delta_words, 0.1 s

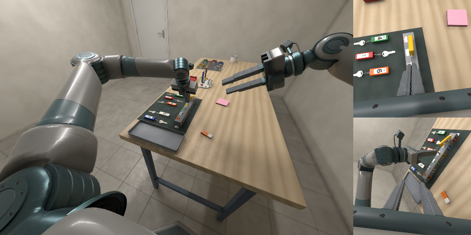R 198 204 430, -80 52 30, 57 80 15, 40. L 68 388 628, 20 87 46, 92 0 -40, 1. Camera 468, 0 64 77, 100 0 0

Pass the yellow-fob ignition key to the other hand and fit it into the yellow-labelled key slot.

L down 1 near 1 close 1
